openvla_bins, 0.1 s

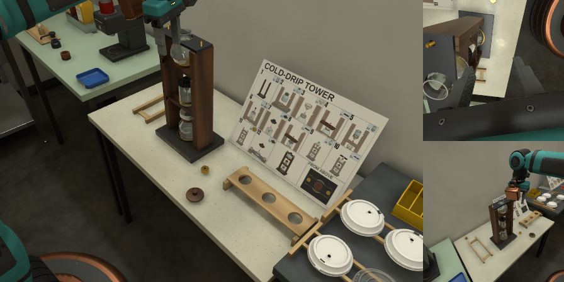R -106 -243 866, 3 73 68, -47 61 -64, 55. Base. Camera 804, 0 -75 -67

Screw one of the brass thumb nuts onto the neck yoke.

132 146 133 130 119 120 116 128 128 128
